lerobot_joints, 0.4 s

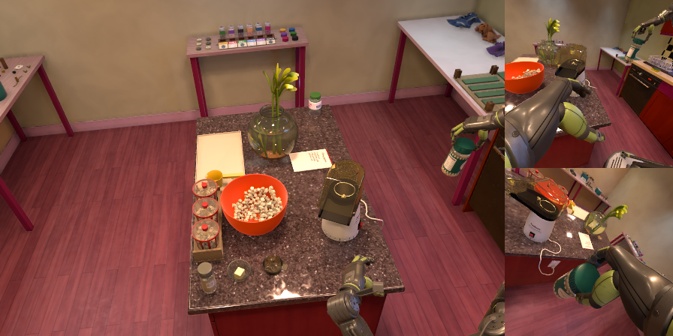R joints 129 73 -78 102 97 -92 18, 416 -354 1310, 14 0 -99, 96 25 13, 56, tips 15 10 124, 24 82 126, 6 81 125, -10 43 56, -22 41 51. L joints 44 70 -12 97 132 -84 4, 386 283 1205, -31 -66 -68, -79 59 -20, 85, tips 15 4 125, 24 -96 126, 7 -96 125, -10 -40 66, -22 -39 60. Torso joints 451. Base. Camera 129 968 2267, 56 -50 -66, -71 -70 -7
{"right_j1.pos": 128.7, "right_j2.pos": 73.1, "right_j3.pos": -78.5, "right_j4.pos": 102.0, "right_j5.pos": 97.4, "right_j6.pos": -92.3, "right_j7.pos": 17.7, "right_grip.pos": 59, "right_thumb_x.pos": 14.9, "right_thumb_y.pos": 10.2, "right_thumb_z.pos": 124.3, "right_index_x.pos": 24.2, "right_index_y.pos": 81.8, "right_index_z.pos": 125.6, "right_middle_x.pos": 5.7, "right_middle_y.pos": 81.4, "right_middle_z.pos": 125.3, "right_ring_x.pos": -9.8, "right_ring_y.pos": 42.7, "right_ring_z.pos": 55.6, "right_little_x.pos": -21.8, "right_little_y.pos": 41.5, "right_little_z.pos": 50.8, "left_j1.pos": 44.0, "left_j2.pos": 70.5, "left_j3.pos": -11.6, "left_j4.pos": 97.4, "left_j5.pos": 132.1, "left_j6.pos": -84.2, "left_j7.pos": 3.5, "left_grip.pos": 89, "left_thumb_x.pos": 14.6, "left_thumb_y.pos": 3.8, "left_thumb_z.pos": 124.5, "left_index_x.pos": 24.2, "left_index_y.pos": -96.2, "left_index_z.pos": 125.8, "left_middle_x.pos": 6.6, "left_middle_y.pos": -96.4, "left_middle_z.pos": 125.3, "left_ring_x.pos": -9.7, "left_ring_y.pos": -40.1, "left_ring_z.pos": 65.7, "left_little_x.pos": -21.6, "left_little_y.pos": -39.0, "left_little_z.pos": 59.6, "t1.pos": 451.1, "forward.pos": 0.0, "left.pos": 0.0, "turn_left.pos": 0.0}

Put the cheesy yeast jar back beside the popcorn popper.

{"right_j1.pos": 128.7, "right_j2.pos": 73.0, "right_j3.pos": -78.5, "right_j4.pos": 102.0, "right_j5.pos": 97.4, "right_j6.pos": -92.3, "right_j7.pos": 17.7, "right_grip.pos": 43, "right_thumb_x.pos": 17.7, "right_thumb_y.pos": 44.2, "right_thumb_z.pos": 117.3, "right_index_x.pos": 21.9, "right_index_y.pos": 65.0, "right_index_z.pos": 123.5, "right_middle_x.pos": 5.6, "right_middle_y.pos": 64.5, "right_middle_z.pos": 121.3, "right_ring_x.pos": -10.7, "right_ring_y.pos": 42.5, "right_ring_z.pos": 55.8, "right_little_x.pos": -21.4, "right_little_y.pos": 41.3, "right_little_z.pos": 51.1, "left_j1.pos": 43.9, "left_j2.pos": 70.5, "left_j3.pos": -11.5, "left_j4.pos": 97.5, "left_j5.pos": 132.1, "left_j6.pos": -84.2, "left_j7.pos": 3.5, "left_grip.pos": 88, "left_thumb_x.pos": 14.7, "left_thumb_y.pos": 3.7, "left_thumb_z.pos": 124.6, "left_index_x.pos": 24.2, "left_index_y.pos": -96.4, "left_index_z.pos": 125.8, "left_middle_x.pos": 6.5, "left_middle_y.pos": -96.6, "left_middle_z.pos": 125.3, "left_ring_x.pos": -9.7, "left_ring_y.pos": -40.1, "left_ring_z.pos": 65.8, "left_little_x.pos": -21.5, "left_little_y.pos": -39.0, "left_little_z.pos": 59.5, "t1.pos": 451.1, "forward.pos": 2.7, "left.pos": -16.0, "turn_left.pos": 1.4}
